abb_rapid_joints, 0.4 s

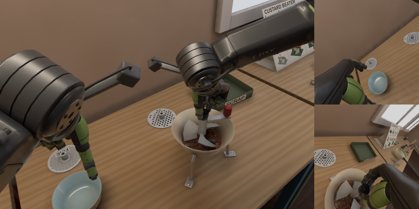R joints 128 20 -117 100 -84 98 -50, 480 -142 200, 1 0 -100, 46 -89 0, 20, tips 16 30 124, 24 64 125, 6 66 125, -10 40 64, -21 39 58. L joints 107 46 -72 111 78 -98 62, 470 175 281, 0 0 -100, -100 0 0, 96, tips 15 12 123, 23 -106 124, 6 -106 125, -10 -40 66, -21 -39 60. Torso joints 283. Base. Camera 161 183 590, 67 -39 -62, -55 -83 -7
T_ROB_R: MoveAbsJ [128.3,20.3,-117.1,99.8,-84.3,98.3,-49.5], vmax, fine, tool0;
T_ROB_R: g_MoveTo 20.1;
T_ROB_R: Set_thumb [15.9,29.8,124.4];
T_ROB_R: Set_index [24.2,64.1,125.4];
T_ROB_R: Set_middle [6.0,65.7,125.3];
T_ROB_R: Set_ring [-9.7,40.4,64.0];
T_ROB_R: Set_little [-21.4,39.4,57.7];
T_ROB_L: MoveAbsJ [107.2,46.2,-72.2,110.7,78.4,-97.7,61.6], vmax, fine, tool0;
T_ROB_L: g_MoveTo 96.0;
T_ROB_L: Set_thumb [15.1,12.3,123.0];
T_ROB_L: Set_index [23.2,-105.5,124.3];
T_ROB_L: Set_middle [5.9,-106.2,125.3];
T_ROB_L: Set_ring [-10.2,-40.4,66.4];
T_ROB_L: Set_little [-21.1,-38.8,60.1];
Set_torso [282.9];
Set_base [0.0,0.0,0.0];

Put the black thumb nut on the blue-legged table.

T_ROB_R: MoveAbsJ [129.4,36.3,-114.6,114.8,-99.3,77.8,-86.8], vmax, fine, tool0;
T_ROB_R: g_MoveTo 5.1;
T_ROB_R: Set_thumb [18.1,61.0,111.4];
T_ROB_R: Set_index [21.8,49.3,120.1];
T_ROB_R: Set_middle [5.2,51.8,118.9];
T_ROB_R: Set_ring [-9.7,40.1,60.1];
T_ROB_R: Set_little [-20.4,40.4,54.7];
T_ROB_L: MoveAbsJ [107.1,46.2,-72.3,110.7,78.3,-97.6,61.7], vmax, fine, tool0;
T_ROB_L: Set_thumb [15.1,12.0,123.1];
T_ROB_L: Set_index [23.1,-105.7,124.2];
T_ROB_L: Set_middle [6.0,-106.2,125.3];
T_ROB_L: Set_ring [-10.3,-40.5,66.2];
T_ROB_L: Set_little [-21.4,-38.6,60.2];
Set_base [0.0,-0.1,0.0];
